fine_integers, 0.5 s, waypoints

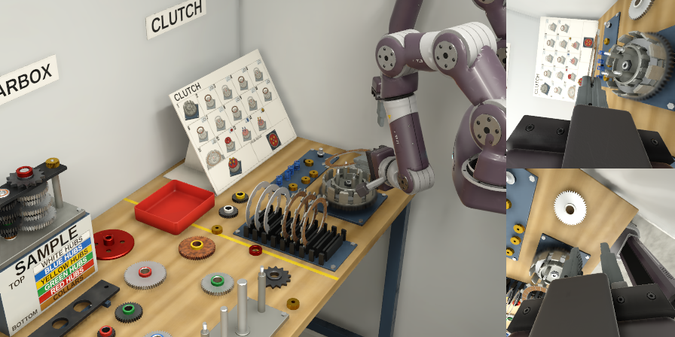R 352 -308 178, 0 -1 -100, -88 -47 1, 30. L 371 -72 168, 67 -67 -31, -31 12 -94, 3. Base. Camera 90 1446 1019, 30 -81 -50, -94 -35 0
35184,-30837,17771,26885,-16127,6,3001,37147,-7215,16756,-10170,20376,-15696,276,0,0,0

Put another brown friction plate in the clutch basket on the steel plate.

35174,-30837,17765,26890,-16131,-3,3001,36779,-9798,11074,-8400,18865,-16016,0,9,24,1
